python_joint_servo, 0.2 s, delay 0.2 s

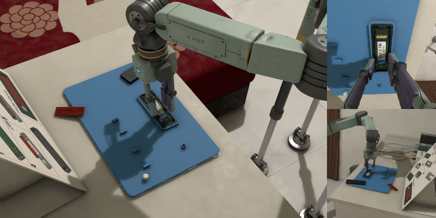R joints -33 109 92 108 75 94 23, 663 -128 805, -2 19 -98, -99 10 4, 29. Torso joints 548. Camera 1119 429 1628, -42 -50 -76, -79 61 3
arm.servo_j([-0.583, 1.894, 1.599, 1.881, 1.308, 1.637, 0.402])
arm.gripper.move(0.029)
torso.move(0.548)

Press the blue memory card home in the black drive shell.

arm.servo_j([-0.562, 1.953, 1.677, 1.909, 1.377, 1.701, 0.380])
arm.gripper.move(0.000)
